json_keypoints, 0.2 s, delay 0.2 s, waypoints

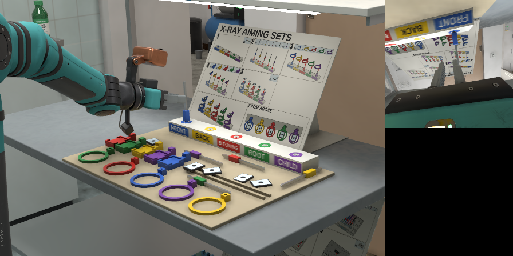R 596 542 116, 92 30 -24, -32 95 -5, 20. Camera 92 -961 545, 32 90 -31, 94 -35 -4
{"arm": {"points": [484.7, 506.1, 144.1, 602.0, 523.3, 116.8, 589.3, 560.9, 114.7]}}

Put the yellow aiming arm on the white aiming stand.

{"arm": {"points": [503.5, 448.3, 156.9, 617.0, 454.4, 113.5, 606.3, 492.4, 109.0]}}
